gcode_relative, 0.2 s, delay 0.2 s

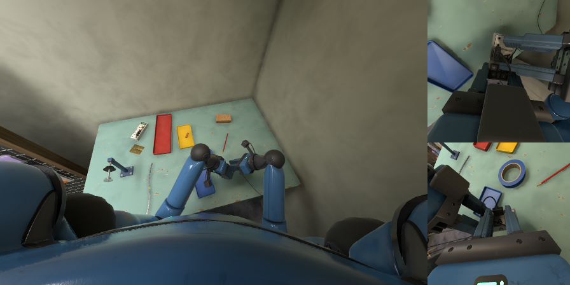R 384 -53 162, 15 67 -73, 82 -49 -28, 29. L 344 -35 143, -1 -49 -87, -33 -82 47, 44. Base. Camera 99 6 812, 53 4 -84, 8 -100 0

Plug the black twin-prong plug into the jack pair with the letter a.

T1 G91 G1 X0.8 Y-16.8 Z13.0 A0.1 B0.4 C-0.1 S68.8
T2 G91 G1 X-3.5 Y11.8 Z-3.0 A3.9 B-1.3 C4.9 S34.3
